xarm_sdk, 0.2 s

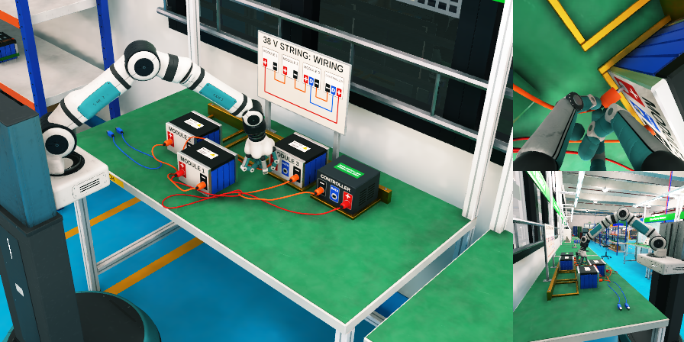R 656 -315 52, 24 1 -97, 2 -100 0, 7, tips 0 -7 144, -20 6 93, 7 16 144, -7 8 142, -26 -8 108. Base. Camera -842 -1760 1394, 60 59 -54, 71 -71 1
arm.set_servo_cartesian([655.9, -314.6, 51.6, -179.9, -14.2, 1.0])
arm.set_gripper_position(39)
arm.move_thumb(0.0, -6.8, 144.0)
arm.move_index(-20.1, 6.5, 92.9)
arm.move_middle(6.5, 15.5, 144.1)
arm.move_ring(-7.4, 8.2, 142.0)
arm.move_little(-25.6, -8.0, 107.9)
base.move(0.0, 0.0, 0.0)

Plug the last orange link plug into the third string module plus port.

arm.set_servo_cartesian([669.0, -314.8, 52.0, -180.0, -14.4, 1.2])
arm.set_gripper_position(0)
arm.move_thumb(0.0, 4.3, 136.1)
arm.move_index(-20.2, 6.5, 92.9)
arm.move_middle(7.7, 7.7, 141.1)
arm.move_ring(-1.9, 2.8, 137.8)
arm.move_little(-25.5, -8.1, 108.4)
